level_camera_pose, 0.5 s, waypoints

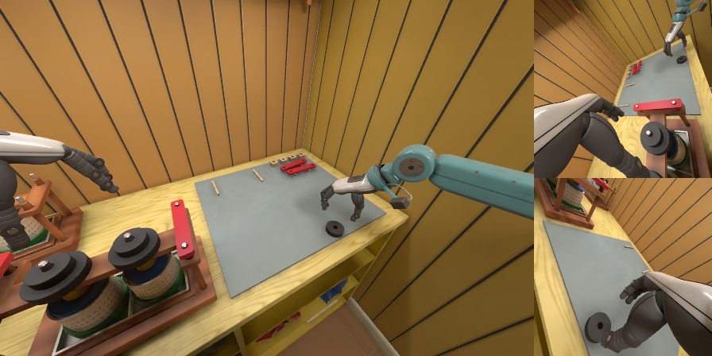R 213 387 368, 0 100 0, -81 0 59, 67, tips 15 6 125, 21 88 126, 4 88 125. L -281 183 180, 0 100 1, -32 1 -95, 94, tips 15 8 124, 21 -101 126, 4 -101 126. Base. Head -8 36. Camera 485, 0 59 81, 100 0 0
R553597342500600500419500559067t500500500i500500500m500500500 L430546295500600501468501405094t500500500i500500500m500500500 B500500500 E500500

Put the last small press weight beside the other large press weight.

R554611342501600500415500552067
